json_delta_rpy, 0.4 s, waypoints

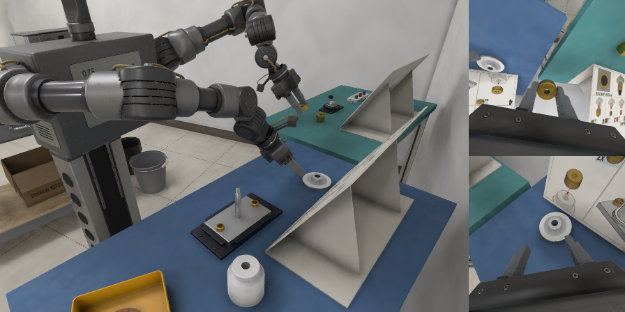R 602 224 58, 49 47 -74, 69 -73 0, 70. L 537 420 167, 58 19 -79, -1 97 23, 35. Base. Camera 842 -474 510, -48 72 -50, 84 54 -3

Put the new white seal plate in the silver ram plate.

{"right": {"position": {"x": 57.4, "y": 20.5, "z": -13.1}, "rotation": {"roll": 2.6, "pitch": -2.2, "yaw": -0.1}}, "left": {"position": {"x": -0.1, "y": 0.0, "z": 0.2}, "grip": 0.00}}
